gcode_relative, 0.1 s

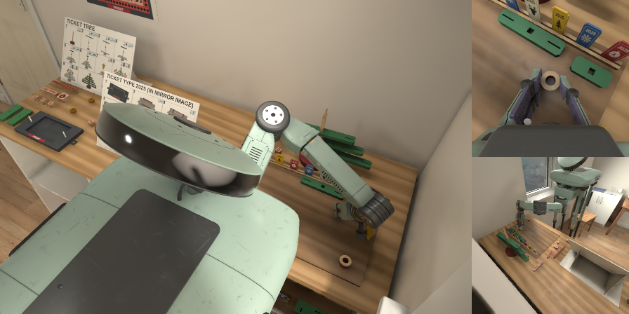R 609 -239 37, 49 29 -82, 51 -86 0, 30. Base. Camera -133 -242 986, 60 33 -73, 48 -88 0

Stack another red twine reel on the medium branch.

G91 G1 X0.0 Y0.0 Z0.0 A0.0 B0.0 C0.0 S19.4
